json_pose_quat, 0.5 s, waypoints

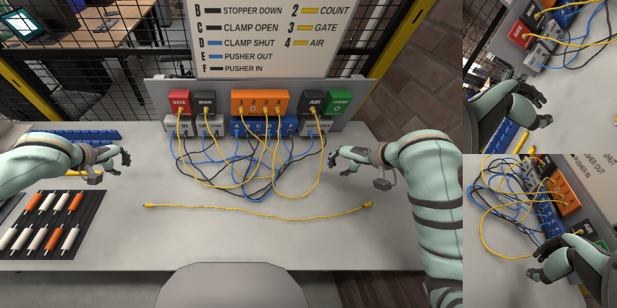R 419 -322 118, 3 -6 -100, 87 50 -1, 22, tips 13 22 104, 20 57 106, 5 57 106. L 423 332 118, 1 8 -100, -97 24 1, 22, tips 13 -22 104, 20 -57 105, 5 -56 105. Base. Head 0 45. Camera 132 0 552, 62 0 -78, 0 -100 0
{"right": {"position": [0.419, -0.322, 0.118], "rotation": [0.028, 0.499, 0.866, -0.020], "gripper": 0.022, "thumb": [0.013, 0.022, 0.104], "index": [0.020, 0.057, 0.106], "middle": [0.005, 0.057, 0.106]}, "left": {"position": [0.423, 0.332, 0.118], "rotation": [0.026, -0.618, 0.786, 0.028], "gripper": 0.022, "thumb": [0.013, -0.022, 0.104], "index": [0.020, -0.057, 0.105], "middle": [0.005, -0.056, 0.105]}, "base": [0.000, 0.000, 0.000], "head": [-0.001, 0.785]}

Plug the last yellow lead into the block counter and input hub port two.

{"right": {"position": [0.396, -0.345, 0.072], "rotation": [0.023, 0.567, 0.823, -0.014], "thumb": [0.013, 0.022, 0.105], "index": [0.021, 0.057, 0.106]}, "left": {"position": [0.399, 0.350, 0.072], "rotation": [0.020, -0.693, 0.720, 0.022], "thumb": [0.012, -0.022, 0.104], "middle": [0.005, -0.057, 0.105]}}
